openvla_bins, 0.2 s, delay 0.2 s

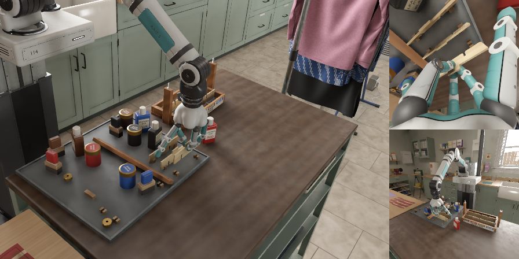R -20 47 1177, -8 82 56, 82 38 -43, 2, tips 0 -9 146, 104 -34 137, 6 7 147, -6 7 147, -106 -35 135. Base. Camera 1683, 9 -82 -57

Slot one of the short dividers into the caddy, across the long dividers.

128 87 143 132 91 104 0 128 128 128 128 128 128 128 128 128 128 128 128 129 128 128 128 128 128
